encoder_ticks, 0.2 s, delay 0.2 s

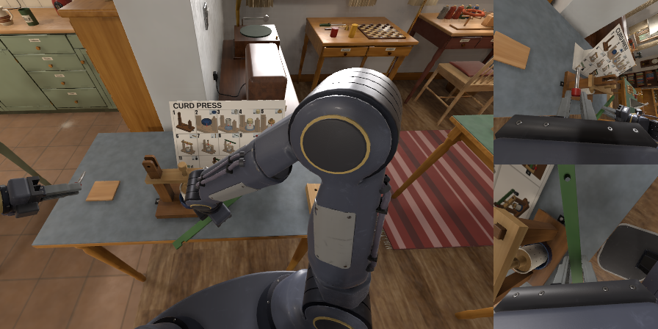R joints -50 32 -11 121 -38 37 136, 363 -22 118, 26 -7 -96, -89 -41 -21, 21. L joints 67 26 44 92 22 61 -42, 484 328 227, 40 -71 -58, -18 -68 71, 16. Torso joints 503. Base. Head -17 50. Camera 45 -21 712, 61 -19 -77, -30 -95 0
1481,2418,1920,3423,1616,2468,3600,21,2807,2339,2545,3100,2299,2741,1573,16,503,0,0,2048,1852,2620

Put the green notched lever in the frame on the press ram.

1410,2363,1929,3441,1477,2539,3458,0,2807,2339,2545,3100,2299,2741,1573,1,503,0,0,2048,1852,2620
